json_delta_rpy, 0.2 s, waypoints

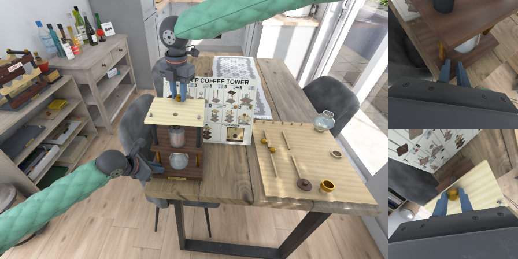R 741 -8 291, 0 -1 -100, -58 -82 0, 27. L 623 86 43, 41 -59 -70, -82 -58 0, 16. Base. Camera 145 -6 652, 75 -7 -66, -9 -100 0

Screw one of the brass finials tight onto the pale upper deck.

{"right": {"position": {"x": 0.3, "y": 0.2, "z": -0.4}, "rotation": {"roll": -0.1, "pitch": 0.0, "yaw": -25.5}, "grip": 0.19}, "left": {"position": {"x": -0.3, "y": -0.5, "z": -6.3}, "rotation": {"roll": 0.4, "pitch": 0.5, "yaw": 0.0}}}
